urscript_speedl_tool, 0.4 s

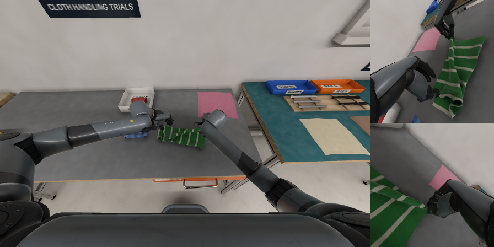R 124 612 454, 1 100 -1, -1 1 100, 0, tips 17 40 124, 24 54 126, 6 54 125, -13 48 120. L -113 581 436, 0 100 1, -70 0 -71, 29, tips 17 -24 124, 26 -69 124, 6 -70 124, -15 -70 121. Base. Head 0 52. Camera 1460, 0 79 62, 100 0 0

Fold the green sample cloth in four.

speedl(in_tool([0.000, 0.000, 0.000, 0.00, 0.00, 0.00]), a=5) # right
rq_move(255) # right
set_thumb([0.000, 0.000, 0.000]) # right
set_index([0.000, 0.000, 0.000]) # right
set_middle([0.000, 0.000, 0.000]) # right
set_ring([0.000, 0.000, 0.000]) # right
speedl(in_tool([-0.024, -0.017, 0.009, 0.00, 0.00, -0.62]), a=5) # left
rq_move(177) # left
set_thumb([0.000, 0.000, 0.000]) # left
set_index([0.000, 0.000, 0.000]) # left
set_middle([0.000, 0.000, 0.000]) # left
set_ring([0.000, 0.000, 0.000]) # left
set_base([0.000, 0.000, 0.000])
set_head([0.00, 0.00])
